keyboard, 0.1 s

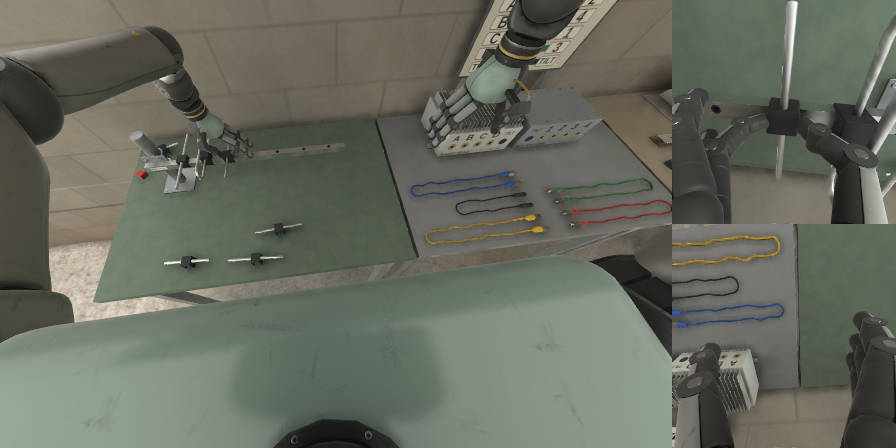R 285 355 403, -1 100 0, -99 -1 -14, 126, tips 0 -75 145, 23 74 147, 0 74 147, -23 74 147. L -360 553 528, 7 100 3, -99 7 -13, 24, tips 0 20 143, 23 -78 145, 0 -22 145, -23 -78 145. Base. Camera 702, 0 90 44, 100 0 0

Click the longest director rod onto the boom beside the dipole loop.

L> r4 x15
